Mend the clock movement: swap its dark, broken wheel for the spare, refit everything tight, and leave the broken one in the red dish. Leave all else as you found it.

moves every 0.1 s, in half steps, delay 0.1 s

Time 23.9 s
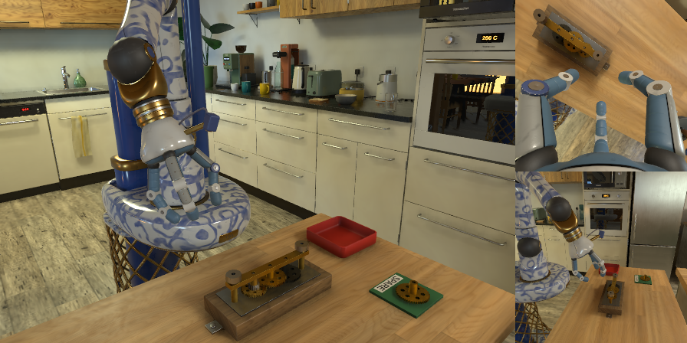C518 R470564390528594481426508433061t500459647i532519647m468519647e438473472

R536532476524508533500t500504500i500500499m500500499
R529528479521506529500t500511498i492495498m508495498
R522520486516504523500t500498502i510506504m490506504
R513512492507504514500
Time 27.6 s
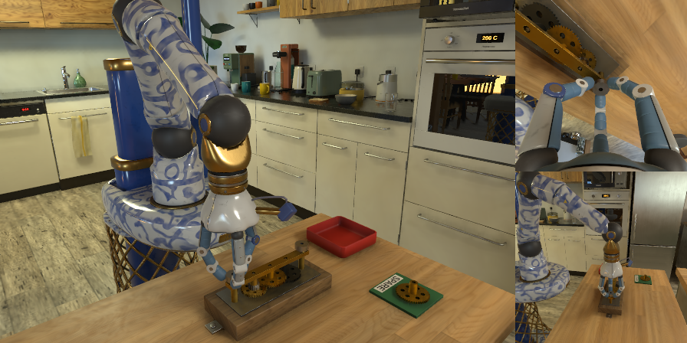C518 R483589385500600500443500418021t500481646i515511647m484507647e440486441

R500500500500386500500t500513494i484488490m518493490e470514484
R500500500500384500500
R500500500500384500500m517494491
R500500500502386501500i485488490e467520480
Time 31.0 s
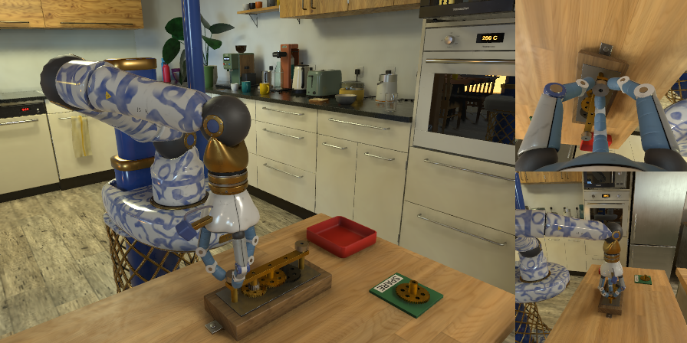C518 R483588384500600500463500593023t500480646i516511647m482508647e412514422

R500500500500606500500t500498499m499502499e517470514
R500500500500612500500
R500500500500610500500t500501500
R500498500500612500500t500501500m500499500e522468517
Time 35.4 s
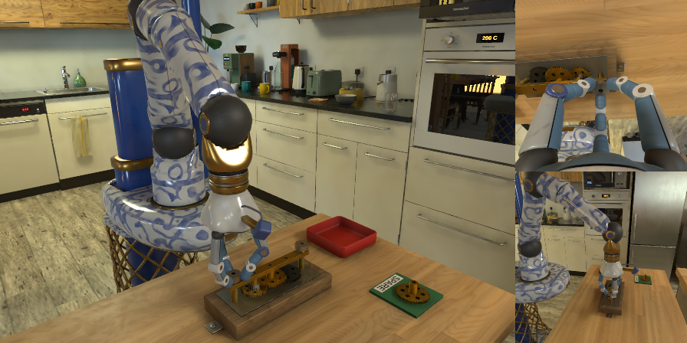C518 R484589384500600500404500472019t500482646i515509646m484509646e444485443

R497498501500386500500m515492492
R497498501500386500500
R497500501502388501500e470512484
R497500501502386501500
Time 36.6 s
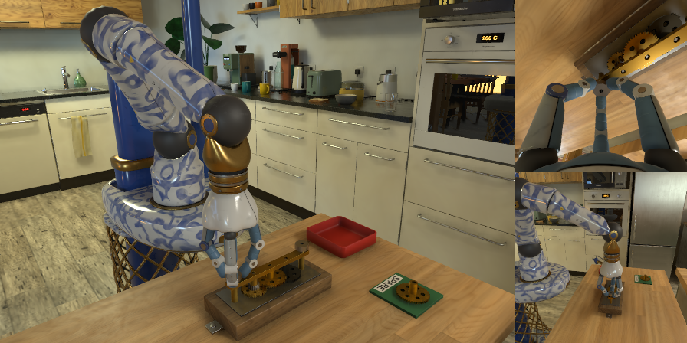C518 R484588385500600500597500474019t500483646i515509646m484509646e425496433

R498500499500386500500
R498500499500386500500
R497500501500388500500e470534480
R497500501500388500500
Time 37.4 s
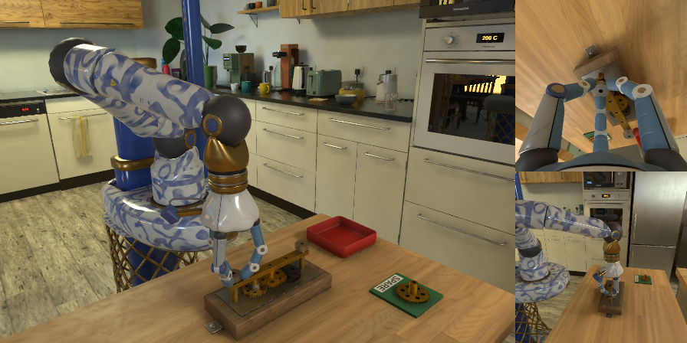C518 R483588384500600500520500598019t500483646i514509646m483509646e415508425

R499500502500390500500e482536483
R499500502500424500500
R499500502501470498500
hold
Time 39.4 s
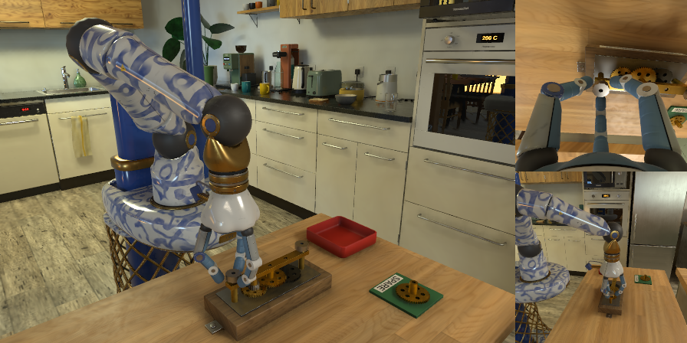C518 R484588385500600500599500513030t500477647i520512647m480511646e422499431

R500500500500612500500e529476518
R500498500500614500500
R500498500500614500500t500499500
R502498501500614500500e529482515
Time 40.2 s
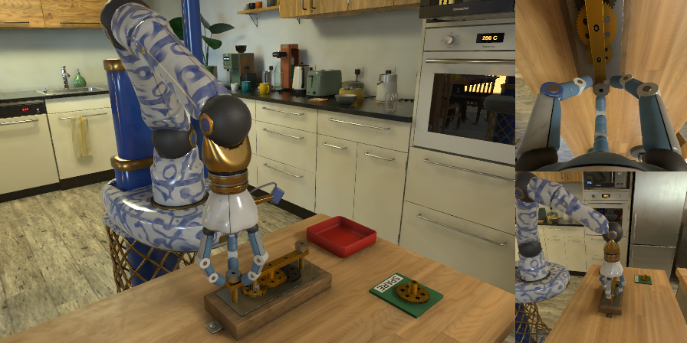C518 R484588385500600500486500401031t500476647i520512647m480511646e437488440

R500500500500612500500
R500500500500614500500
R502498501499614502500e524492514
R500500500500612500500
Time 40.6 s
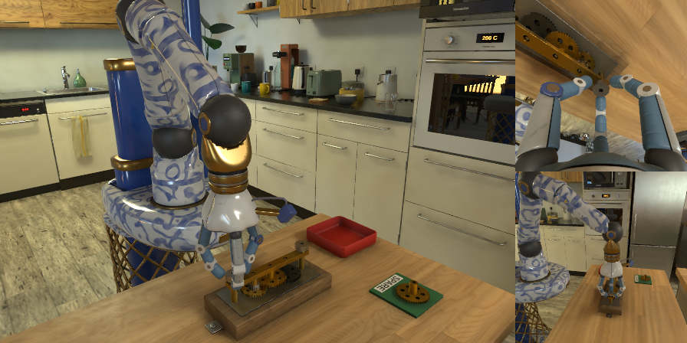C518 R484588385500600500422500438031t500476647i520512647m480511646e442486442

R500500500500612500500
R500498500500612500500
R500500500500612500500
R500500500500614500500e519496508
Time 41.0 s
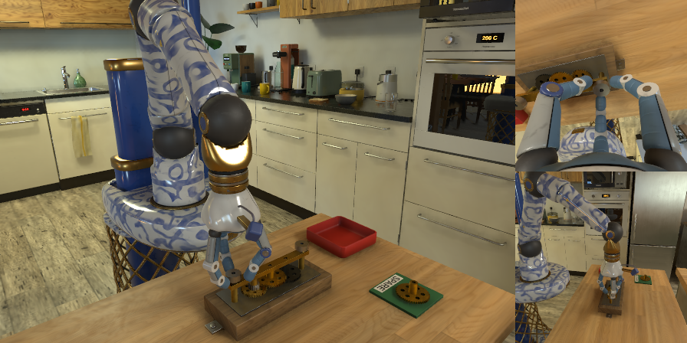C518 R484588384501600500402500519031t500476647i520512647m480511646e447485445

R500498500499606502500
R499498502499566502500
R502500501500524500500
hold
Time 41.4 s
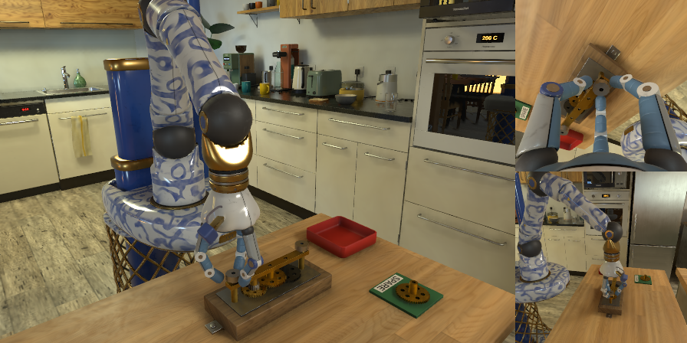C518 R484588385500600500431500573031t500476647i520512647m480511646e451484446

hold
R500500500500496500500t500503500i497498500m502500501
Rt500505500i496497500m504499501
R500500500500498500500t500505500i496497500m504498500
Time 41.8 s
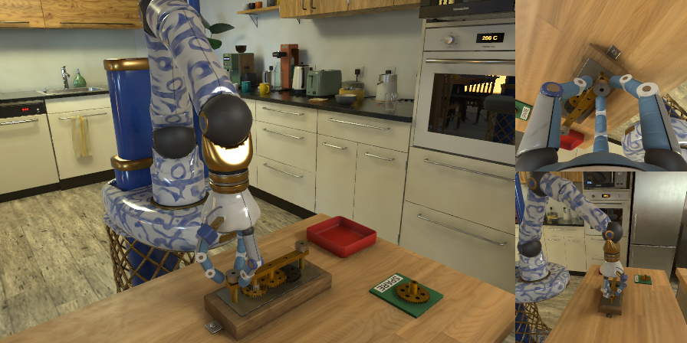C518 R484588385500600500430500572029t500478647i519511647m480511647e451484446

R500500500500498500500t500505500i495497500m505497500
R500500500500496500500t500505500i499500500m505497500
R500498500500488500500t500502499i498499499m502499499
R500500500500450500500t500504498i493496497m506497497
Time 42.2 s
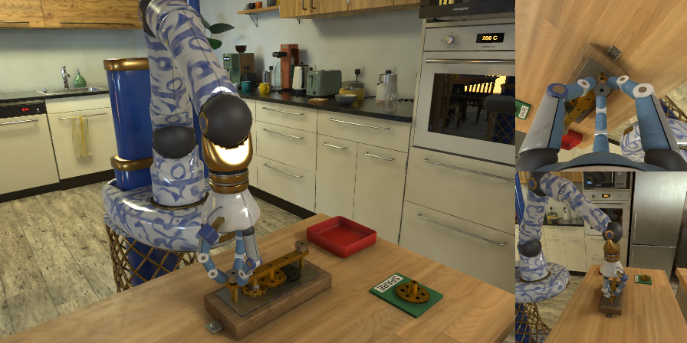C518 R484588384500600500428500570022t500482647i517510647m484509648e451484446

R499500502500410500500t500506497i490494495m509495495e480504491
R497500501500392500500t500506497i491493495
R498500499500388500500t500507497i490493495m510496495
R500498500500386500500t500508496m512497494
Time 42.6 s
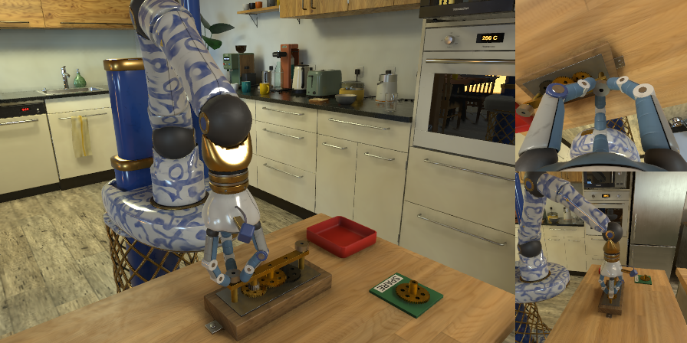C518 R484588385500600500400500499020t500482646i516510647m484508647e446485444

R500498500500386500500t500508496i490492494m513497494e473506486
R500500500500386500500
R498498499500386500500i489492494
R501498498500386500500e471512485
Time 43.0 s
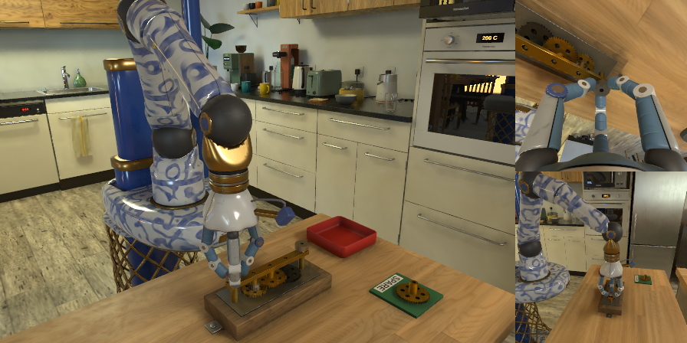C518 R483588385500600500428500430019t500483646i516509646m484508646e442486442

R501500498500386500500
R500498500501386498500
R500498500502388501500
R500500500500386500500e469518481
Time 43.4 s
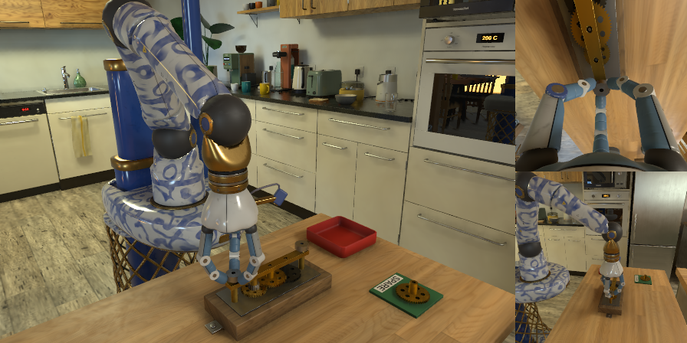C518 R483588385500600500518500402019t500483646i516509647m484508646e435489439

R500500500500388500500
R500498500500386500500
R502498501502386501500e467524477
R500500500502386501500
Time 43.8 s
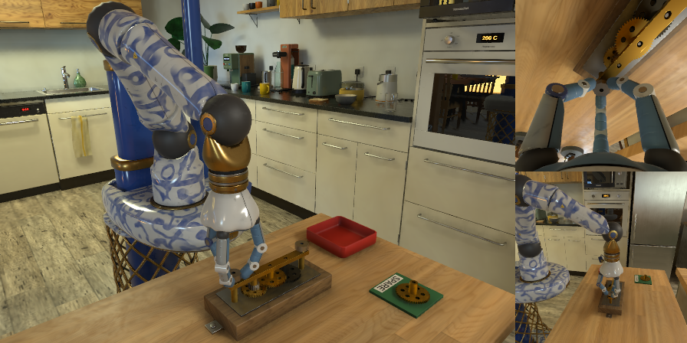C518 R483588384500600500581500441019t500483646i516509646m484508646e430492436

R500500500501388498500
R501500503500386500500e469530481
R501500503500386500500i490492494m512498495
R499500502500388500500
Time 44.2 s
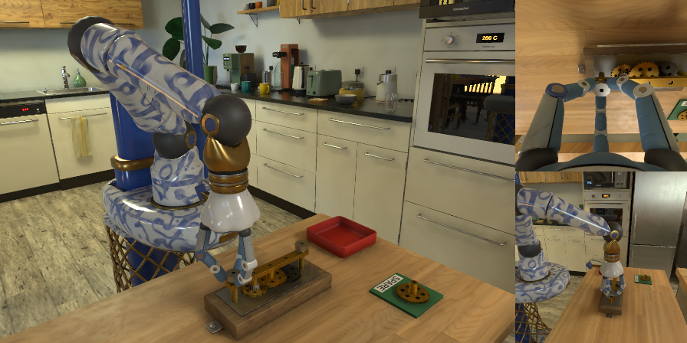C518 R484588384500600500597500523019t500483646i516509646m484508646e423498431

R499500502500386500500e473534479
R501500503502386501500
R499500502502386501500
R498500503500386500500e477536480
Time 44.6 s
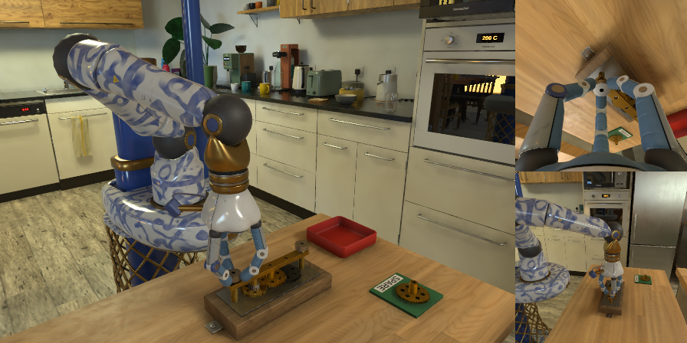C518 R484588384500600500545500589020t500483646i516509646m485509646e417505427

R498500503500388500500
R499500502500386500500
R499500502502394501500e484536484
R496500502502434501500
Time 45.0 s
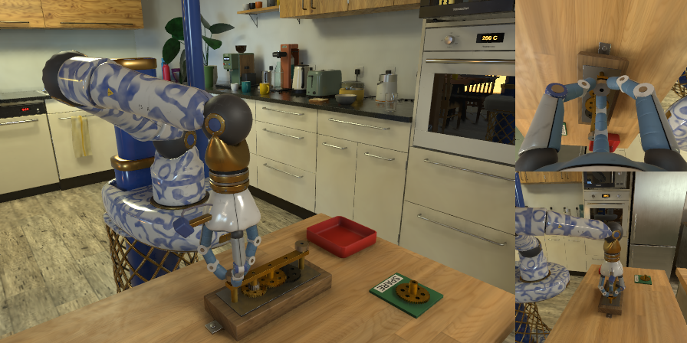C518 R484588384500600500454500589020t500483646i516509646m485509646e412515422

hold
hold
R497500501500500500500
hold
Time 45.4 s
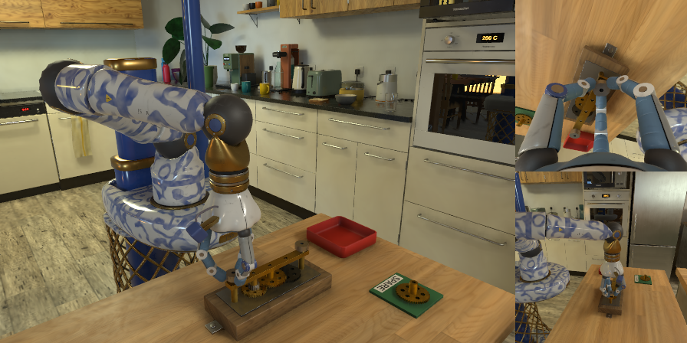C518 R484588384500600500445500583020t500482646i516508646m485509646e412516421

hold
R500500500500500500500
hold
hold
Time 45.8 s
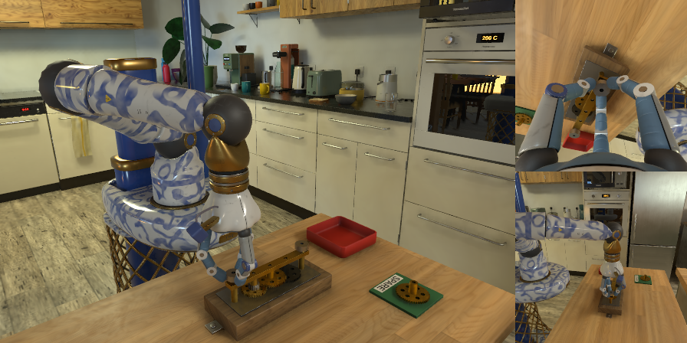C518 R484588384501600500444500583020t500483646i516508646m485509646e411516421

hold
R500500500500500500500
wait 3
Rt500507497i489494495
R497500501500502500500t500503499i495497498m505498498
R497500501500504500500t500499500i500499500m499500500
R497500501502504501500i501500500m499501500
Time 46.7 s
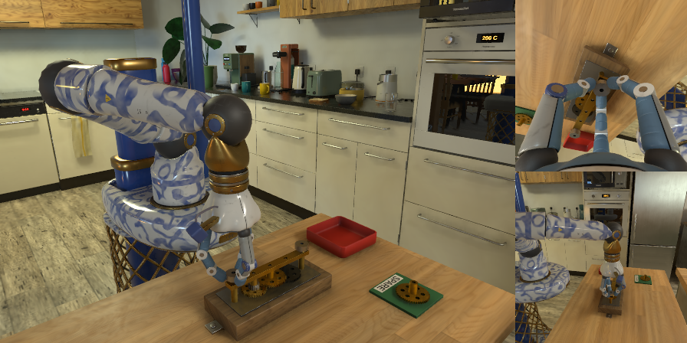C518 R484588385501600500445501584021t500482646i517509646m484509646e411516421

R500500500502512501500t500499500i502501500m499501500
R500500500499550502500t500499500i502502500m499502500
R499500502499592502500t500498500i503502500m498502500e511472512
R499500502500610500500t500498500i502501500
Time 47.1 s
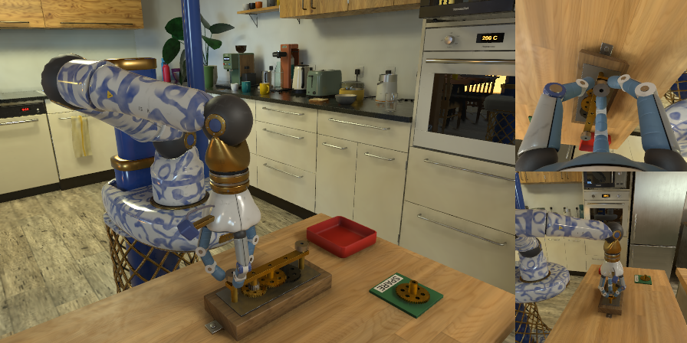C518 R484588385500600500470500595025t500480647i519510647m483510646e413514422

R500500500500614500500t500498499
R501498498500614500500t500499500i500501500m498501500e519466518
R503498499500612500500t500499500
R500500500500614500500m499500500
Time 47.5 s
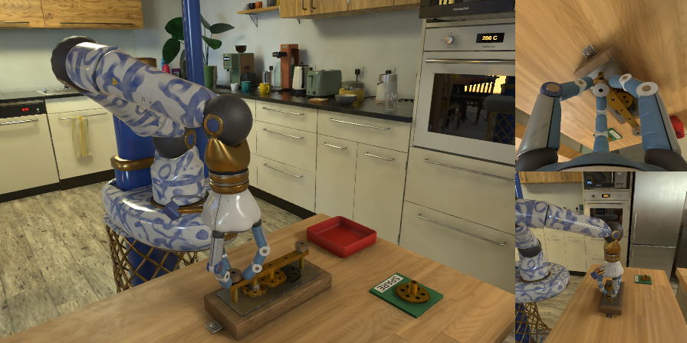C518 R484588384500600500553500585029t500478646i520511647m481512646e416506426

R499498502499614502500t500499500e524466519
R500498500499614502500
R500500500500612500500
R502498501500614500500e527474521
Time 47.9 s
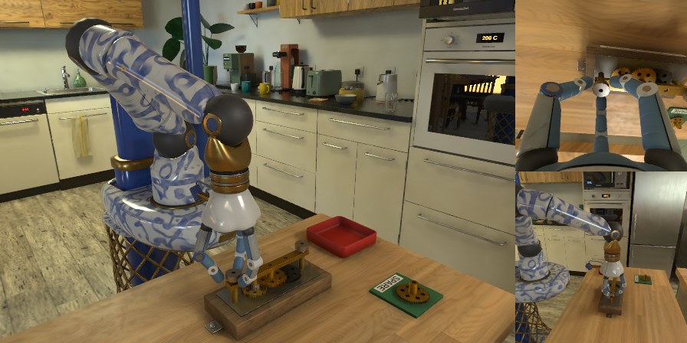C518 R484588384500600500599500514030t500477646i520511647m480512647e422499430

R500498500500614500500
R500500500500612500500
R500500500498612499500e528478519
R500498500498612499500
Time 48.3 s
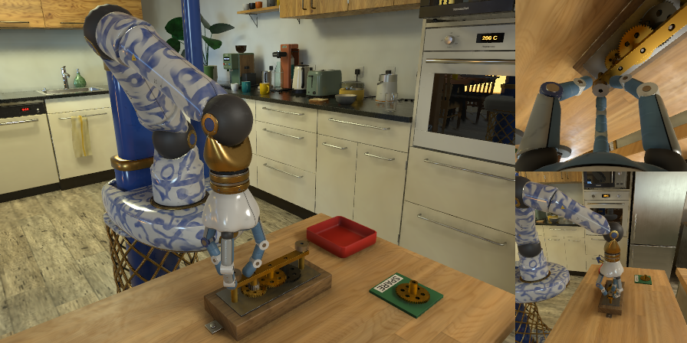C518 R484588385500600500575500434030t500477646i520511647m480512647e429493435

R500498500500614500500
R500498500500614500500e530484513
R500500500500614500500
R500500500500612500500
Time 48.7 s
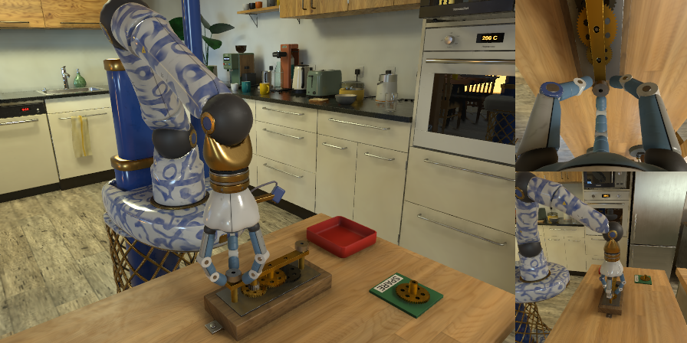C518 R484588385500600500487500401030t500477646i520511647m480512647e437488439

R502498501500612500500
R500498500500612500500e523492513
R500500500500614500500
R500500500500614500500
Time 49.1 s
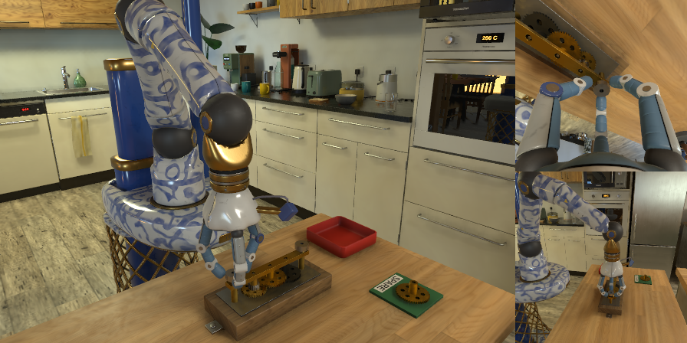C518 R484588385500600500423500437030t500477646i520511647m480512647e441486442

R500500500499612502500
R500500500499612502500e520494509
R500500500500614500500
R500498500500614500500
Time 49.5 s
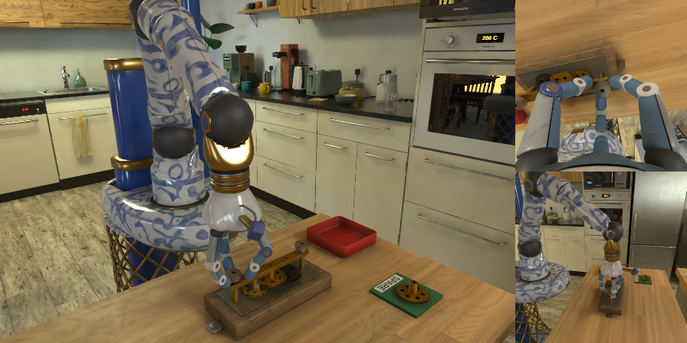C518 R484588385500600500402500518030t500477646i520511647m480512647e447485444

R502498501500604500500
R500500500500564500500
R500500500500522500500
hold
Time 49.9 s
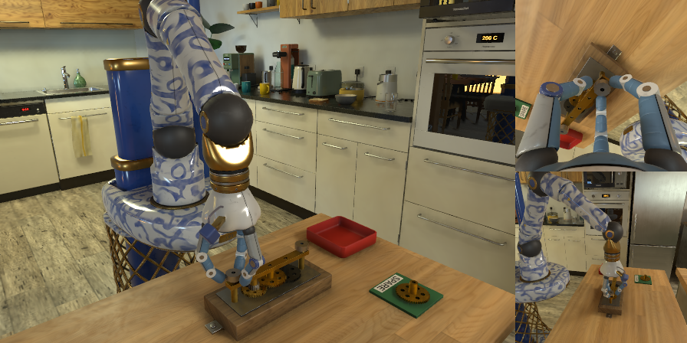C518 R484588385500600500430500571030t500477646i520511647m480512647e451484446

hold
Rt500502500i497499500m502499500
R498500499500498500500t500504500i496498500m504497500
Ri496498500
R500500500500496500500t500504500i500499500m504497500
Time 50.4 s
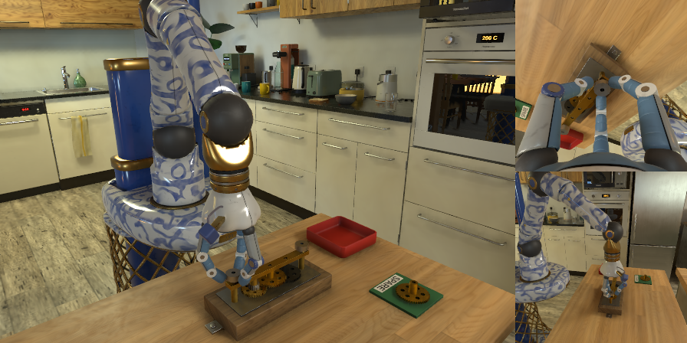C518 R484588384500600500429500571024t500480646i518510647m482510647e451484446

Rt500504501m501500500
R500500500500490500500t500504501
R500500500500450500500t500501500i498499499m502499499e485502494
R500500500500408500500t500503498i493496497m507496497
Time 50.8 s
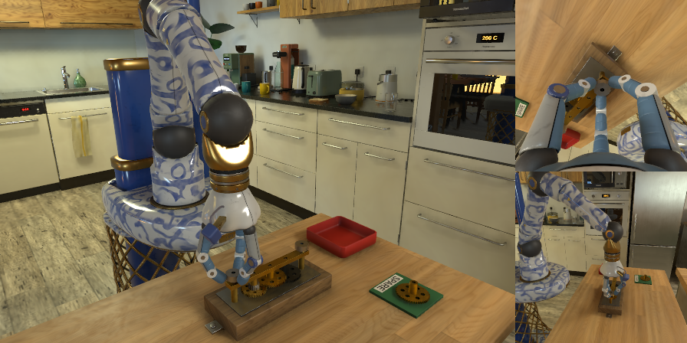C518 R484588384500600500423500564023t500483647i519511647m483510647e451484446

R499500502500390500500t500506496i489494495m511494495
R499500502500388500500t500509496i489493495m513494494
R500498500500386500500i490494495e472506488
R500498500500386500500t500508496
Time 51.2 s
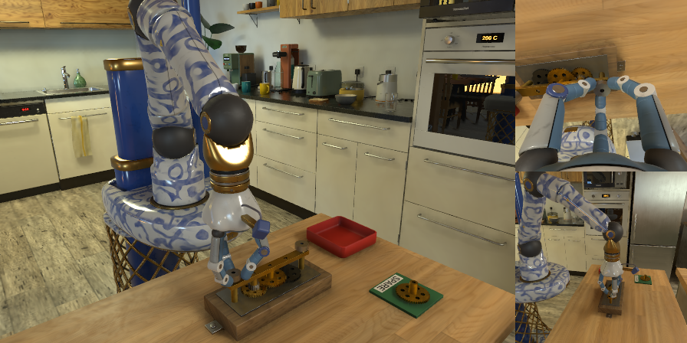C518 R484588385500600500403500476020t500483646i516509646m484508646e445485443

R498498499500388500500
R498498499500386500500
R501498498501388498500e470512484
R501500498501386498500
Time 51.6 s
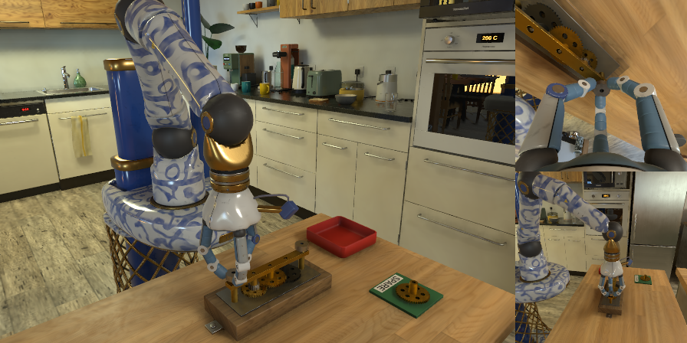C518 R484588385500600500446500416020t500483646i516509646m484508646e441486442

R499498497500386500500
R501498498500386500500e471514482
R501500498500386500500
R501500498501388498500t500509496i492495496m513496494
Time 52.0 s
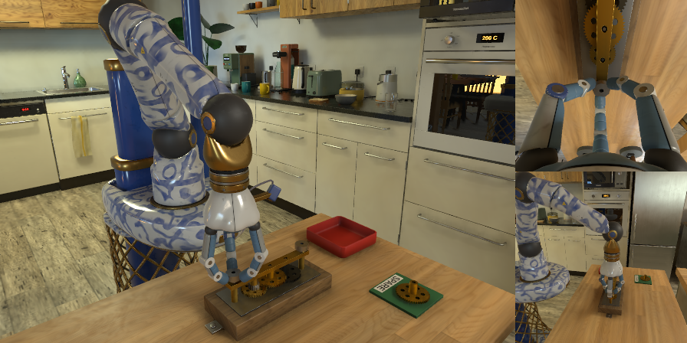C518 R484588385500600500540500408020t500482646i516509646m484507646e433490437

R503498499500388500500e467522480
R501498498500386500500
R503500499500386500500
R503500499500386500500e469528479
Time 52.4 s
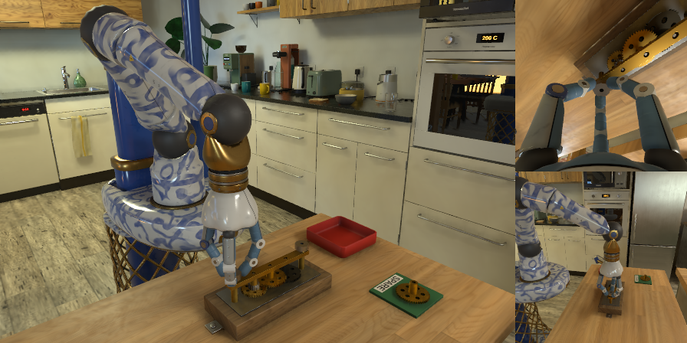C518 R484588384500600499596500471020t500482646i517508646m484508646e426494433

R502500501503386499500
R502500501503386499500
R503500502500386500500e473534479
R503500502500386500500
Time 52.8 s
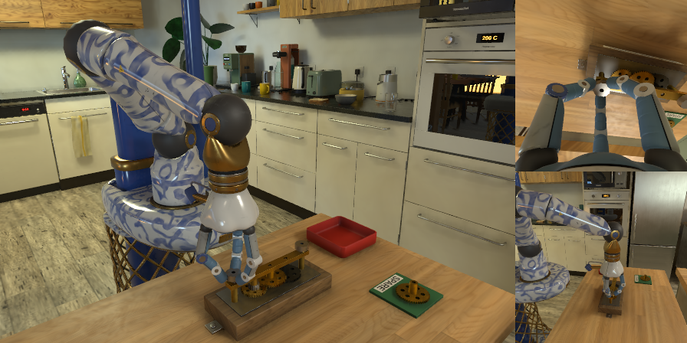C518 R484588384500600500584500554020t500482646i517508646m484508646e419501429

R502500501500386500500
R501500503500386500500e477536480
R501500503500388500500
R501500503502388501500i490497497m511495495
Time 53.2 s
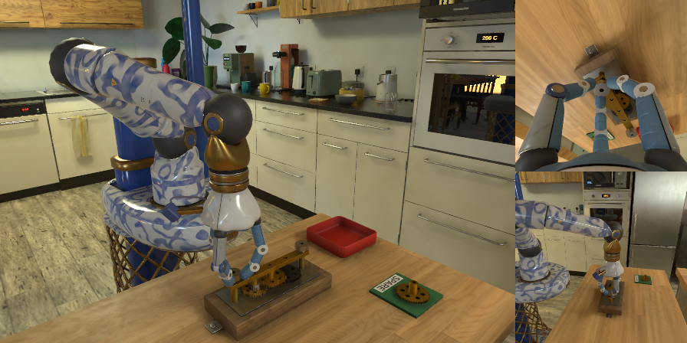C518 R484588384500600499524501597020t500483646i517508646m484508646e416507426

R501500503502386501500e484538482
R501500503501392498500
R499500502501434498500
R501502503500478500500
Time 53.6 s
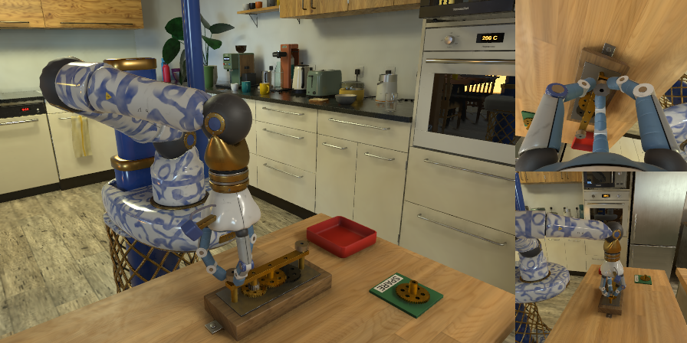C518 R484588384501600500445500584020t500483646i516509647m484508646e412515422

hold
Ri492495496
Rt500507497i494496497m509497496
Rt500502499i498499499m503499499
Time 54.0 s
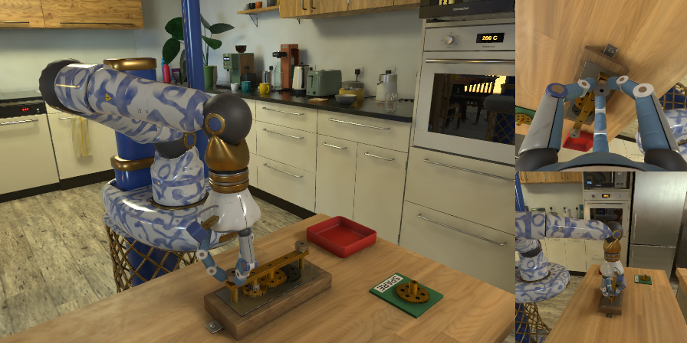C518 R484588384500600500444501583020t500483646i516509647m484508646e412515422

R499500502502502501500t500499500i500501500m499500500
R499500502502504501500t500499500i501501500m499501500
R501502503500512500500t500499500i501502500m498501500
R502500501500552500500t500498500i502502500m498502500
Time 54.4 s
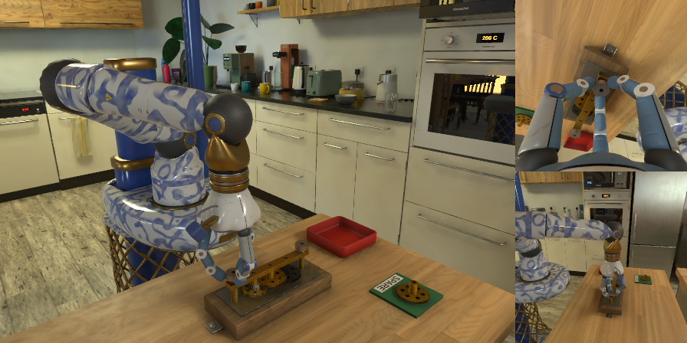C518 R484588385500600500448500585024t500480647i518510647m482508647e412515422

R500500500500594500500t500497500i503502500m497502500e511474512
R500500500499612502500
R500500500500616500500e516466516
R500498500500618500500t500499500m500501500
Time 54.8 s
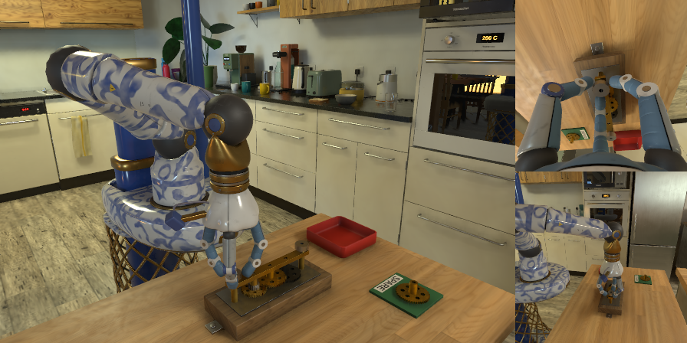C518 R484588385500600500523500597030t500477647i520511647m480510647e415508425

R500498500500616500500m500501500
R500498500500614500500m500501500e524468519
R500500500500616500500m500501500
R500500500500616500500e526470518
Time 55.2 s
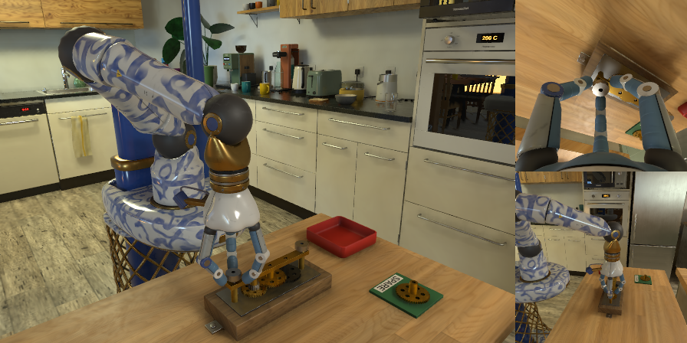C518 R484588385500600500585500553030t500477647i521512647m480511647e419502428

R502498501499616502500
R500498500499616502500
R500498500500616500500e528476519
R500498500500616500500
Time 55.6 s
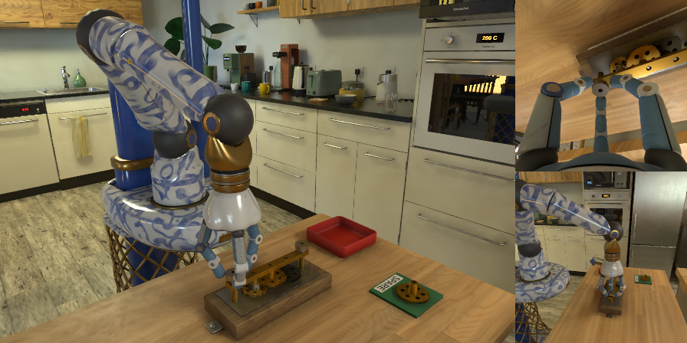C518 R484588385500600500595500468031t500477647i521512647m480511647e426495433

R498500499500618500500
R500500500498618499500e529480518
R500500500500614500500
R500498500500616500500
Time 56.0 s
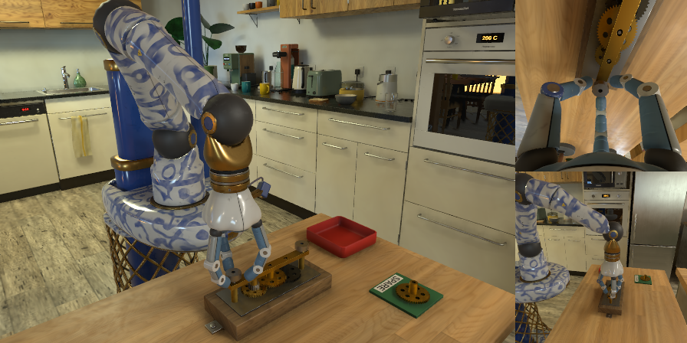C518 R484588385500600500534500406031t500477647i521512647m480511647e432490437

R502498501500616500500e528486516
R500498500500616500500
R498500499500616500500
R500500500500616500500
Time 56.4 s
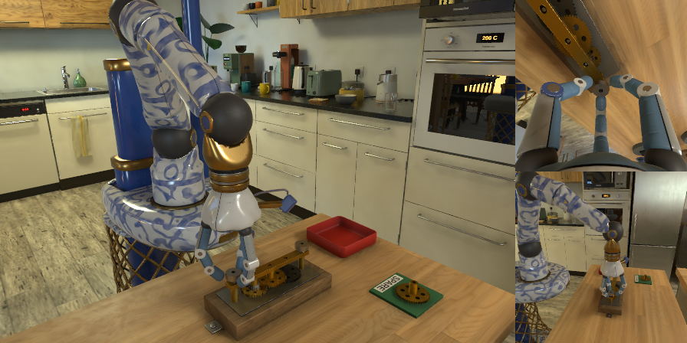C518 R484588384500600501448501414031t500477647i521512647m480511647e439487440

R502498501499616502500e523490513
R500500500499616502500
R500500500500616500500
R502498501500616500500
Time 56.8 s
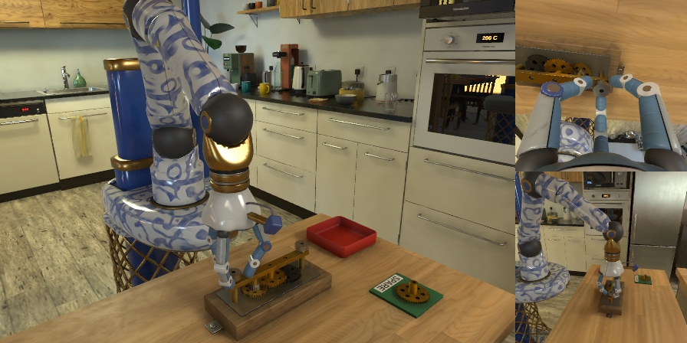C518 R484588384500600500401500486031t500477647i521512647m480511647e445485443

R500500500500608500500e518496510
R500500500500566500500
R499500502500522500500
hold
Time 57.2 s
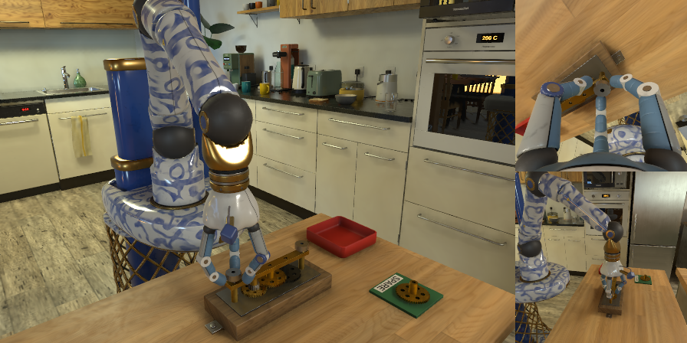C518 R484588384500600500412500547031t500477647i521512647m480511647e449484445

hold
Rt500503500i497499500m503499500
R500498500499498502500t500505500i495498500m505498500
R500498500500496500500t500505500
R500500500500496500500t500505500i498499500m505497500
